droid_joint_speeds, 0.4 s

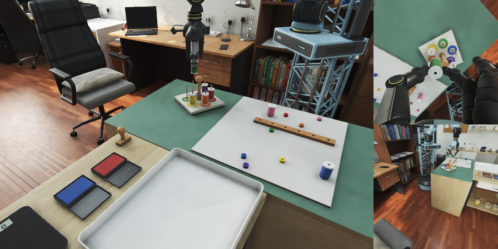R joints -32 36 -27 99 21 50 102, 727 147 1016, 0 0 -100, -28 -96 0, 26, tips 0 -27 175, 30 94 176, 0 23 177, -30 94 176. Torso joints 538. Base. Camera 1014 1182 1390, -19 -81 -56, -97 24 -2

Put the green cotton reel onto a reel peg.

[0.17, 0.17, 0.06, 0.01, 0.09, -0.16, -0.17, 0.92, 0.000, 0.000, 0.000, 0.000, 0.000, 0.000, 0.000, 0.000, 0.000, 0.000, 0.000, 0.000, 0.001, 0.000, 0.000, 0.000]
